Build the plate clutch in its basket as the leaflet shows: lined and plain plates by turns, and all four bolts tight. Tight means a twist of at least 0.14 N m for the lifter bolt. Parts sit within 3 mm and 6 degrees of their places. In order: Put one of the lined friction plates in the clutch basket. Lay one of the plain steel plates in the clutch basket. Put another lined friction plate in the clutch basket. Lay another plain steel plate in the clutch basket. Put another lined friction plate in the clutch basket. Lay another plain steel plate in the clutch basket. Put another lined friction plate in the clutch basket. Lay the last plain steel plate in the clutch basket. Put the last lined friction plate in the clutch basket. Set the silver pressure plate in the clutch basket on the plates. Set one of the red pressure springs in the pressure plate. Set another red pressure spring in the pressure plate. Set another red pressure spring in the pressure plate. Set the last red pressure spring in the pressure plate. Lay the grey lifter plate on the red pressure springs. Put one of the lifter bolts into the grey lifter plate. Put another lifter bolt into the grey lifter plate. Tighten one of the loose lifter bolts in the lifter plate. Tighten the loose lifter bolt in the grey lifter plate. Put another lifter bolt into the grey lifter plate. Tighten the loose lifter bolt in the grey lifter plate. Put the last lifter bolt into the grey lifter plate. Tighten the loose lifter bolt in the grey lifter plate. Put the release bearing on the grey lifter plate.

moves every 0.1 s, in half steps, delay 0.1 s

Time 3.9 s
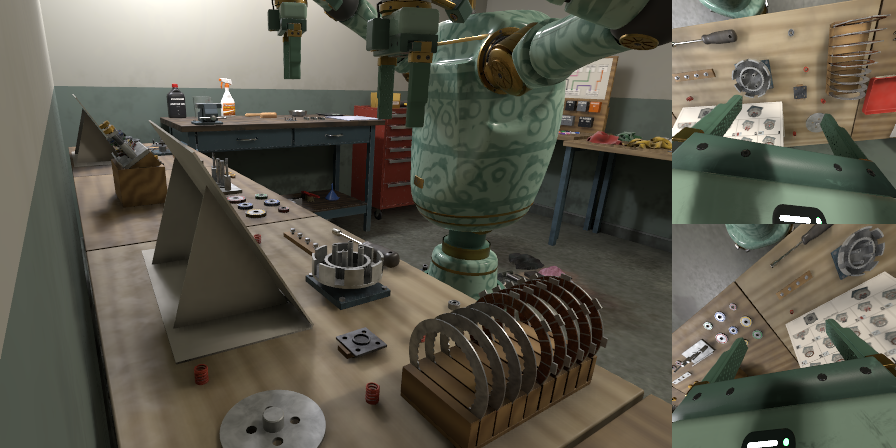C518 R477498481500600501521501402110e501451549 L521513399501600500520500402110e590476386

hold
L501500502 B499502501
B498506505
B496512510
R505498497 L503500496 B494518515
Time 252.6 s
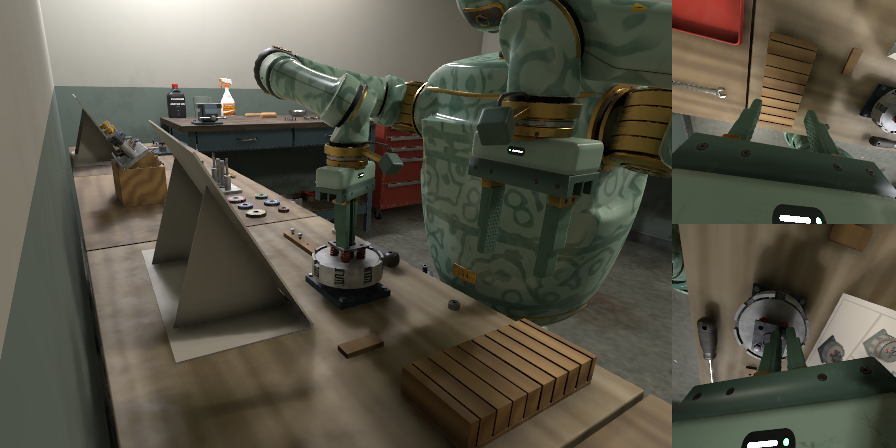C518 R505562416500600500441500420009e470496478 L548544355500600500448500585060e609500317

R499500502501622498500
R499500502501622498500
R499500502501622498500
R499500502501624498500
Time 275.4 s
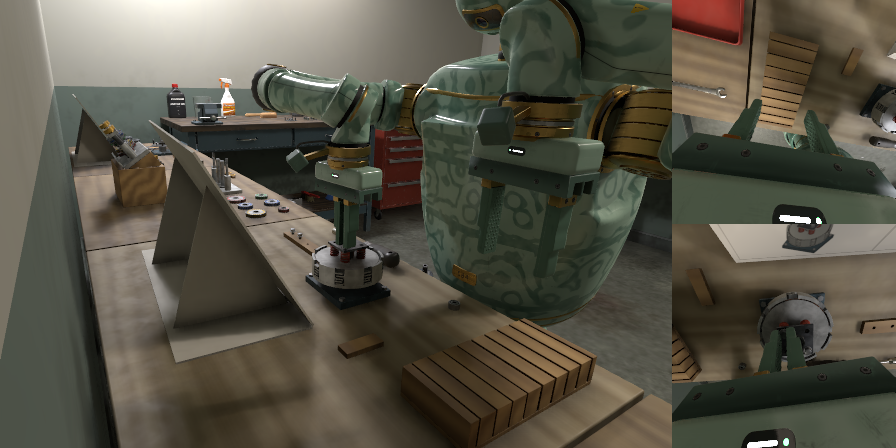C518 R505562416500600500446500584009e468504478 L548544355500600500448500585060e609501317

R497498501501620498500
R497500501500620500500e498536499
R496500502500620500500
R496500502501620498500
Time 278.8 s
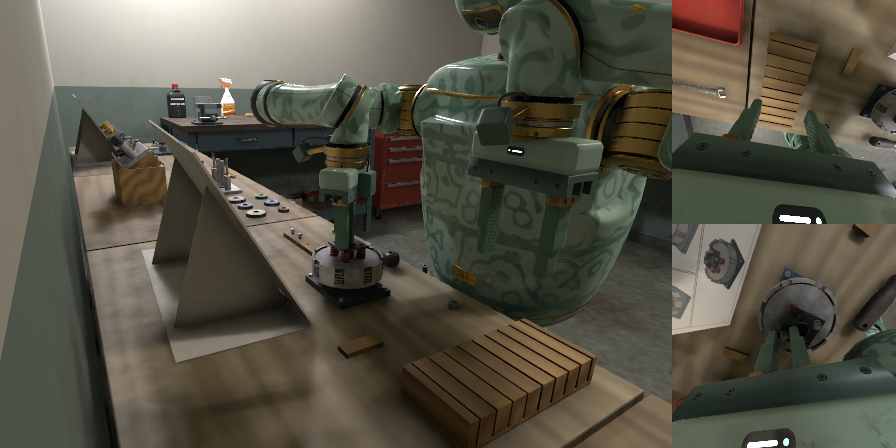C518 R505563416500600500524500597017e468510478 L548544355500600500448500585060e609501317

R502498501499390502500
R500498500499390502500
R500500500499390502500
R500500500500388500500
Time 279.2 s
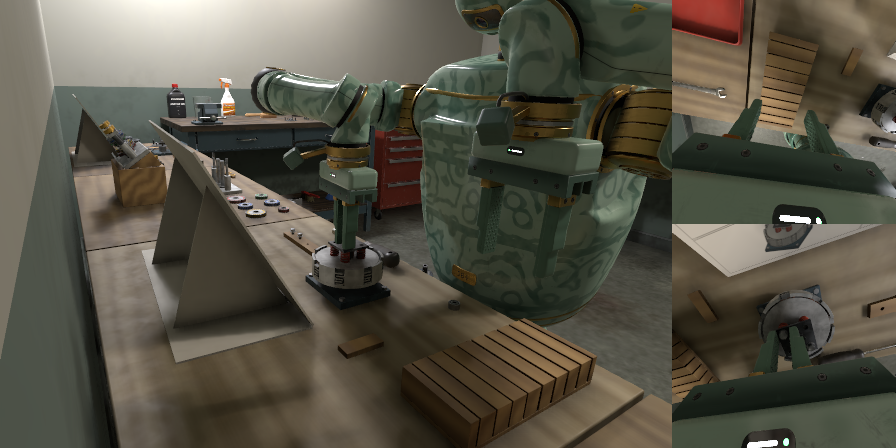C518 R505562416499600500447500585017e468504478 L548544355500600500448500585060e609501317

R502498501500388500500
R502498501499388502500
R502498501497390501500
R500498500500396500500
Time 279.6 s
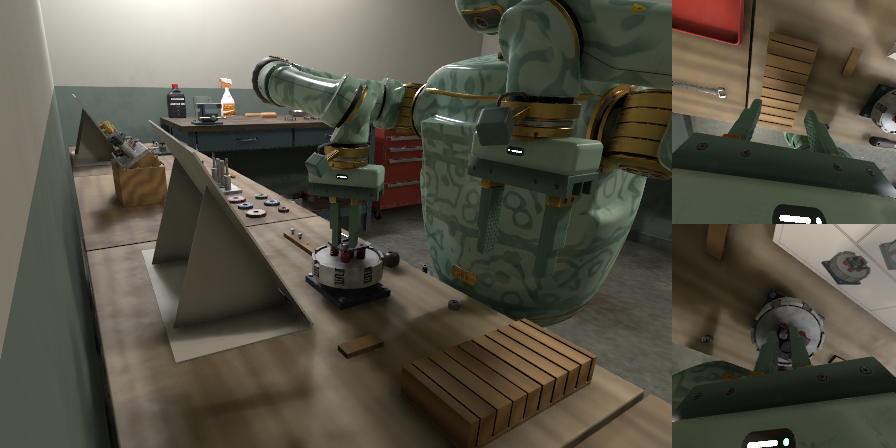C518 R505563416500600500402500520017e469499478 L548544355500600500448500585060e609501317

R502498497500434500500
R504500493500474500500
R504502493
R501504498
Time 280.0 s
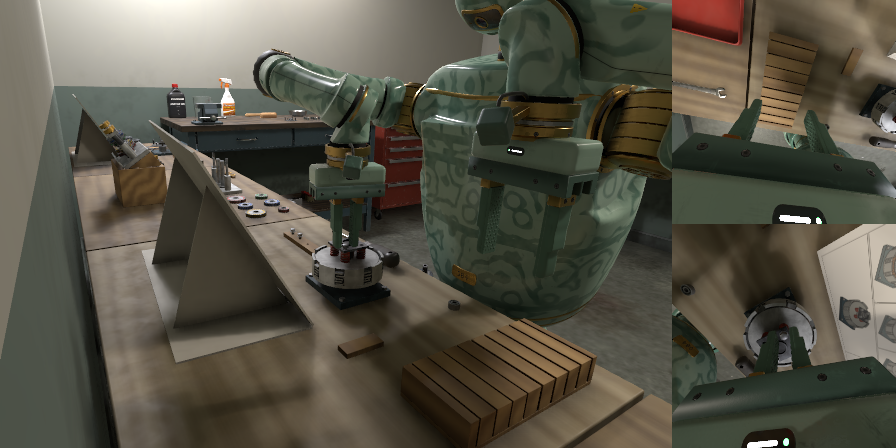C518 R505562415500600500404500470017e470496477 L548544355500600500448500585060e609501317

R500504500
hold
hold
hold
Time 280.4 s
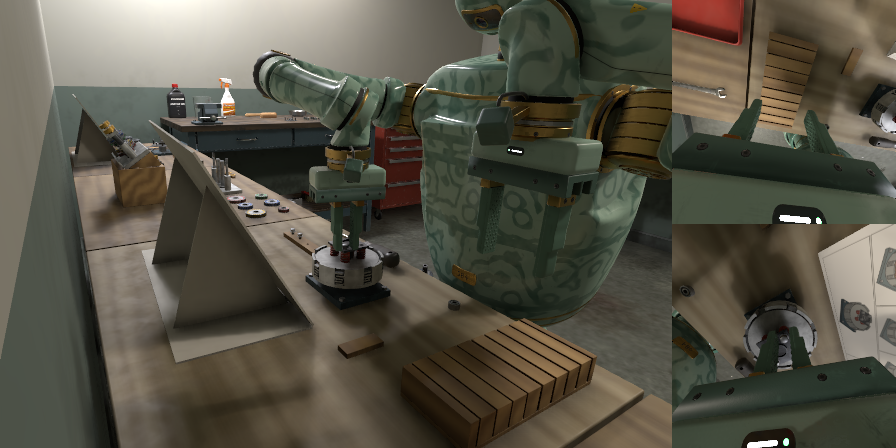C518 R505563415500600500404500471017e470497477 L548544355500600500448500585060e609501317

R502498501500500500483
hold
hold
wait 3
R497498501500542500500
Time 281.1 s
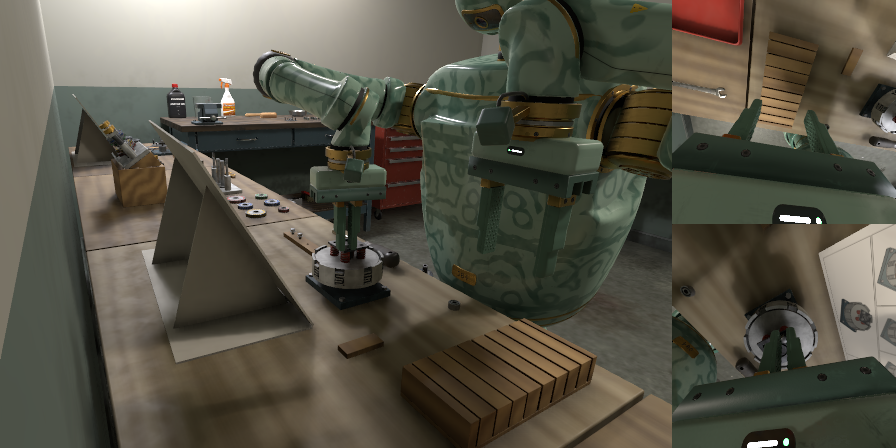C518 R505563415500600500404500471009e470497477 L548544355500600500448500585060e609501317

R496498500500584500500
R495498501500602500500
R495498501500602500500
R495498501500604500500
